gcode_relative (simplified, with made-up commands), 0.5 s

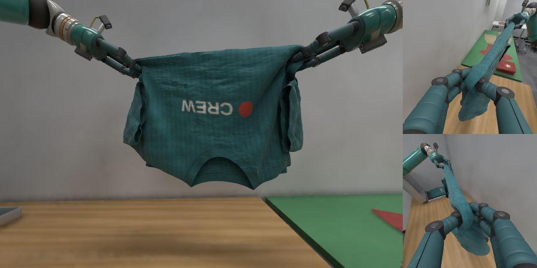R 483 -317 496, 60 74 -31, 78 -63 0, 0, tips 0 -10 146, 12 5 147, -12 4 147. L 625 74 499, 16 -89 -43, -98 -18 -1, 0, tips 0 9 145, 12 -5 148, -12 -5 147. Base. Head -12 0. Camera 197 -19 318, 98 -21 0, -21 -98 0

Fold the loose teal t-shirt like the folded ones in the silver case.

T2 G91 G1 X0.1 Y0.0 Z-0.6
M100 (base) -2.7 23.5 -16.2
